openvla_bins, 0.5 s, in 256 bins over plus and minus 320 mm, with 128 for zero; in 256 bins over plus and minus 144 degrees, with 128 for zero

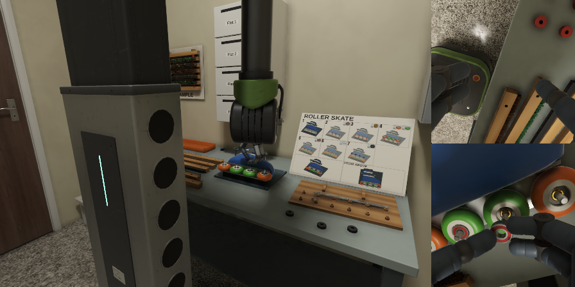R 143 77 965, -3 95 30, 59 26 -76, 9, tips 0 -14 128, 12 11 130, -12 12 130. L -416 -13 1095, 2 97 26, 36 -25 90, 65, tips 0 42 146, 12 -40 147, -12 -41 146. Base. Camera 426, -3 -97 -26

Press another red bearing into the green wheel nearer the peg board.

128 134 129 129 128 129 0 128 128 128 128 128 128 128 128 128 128 128 128 128 128 128 132 128 128 128 128 128 128 128 128 128 128 128 128
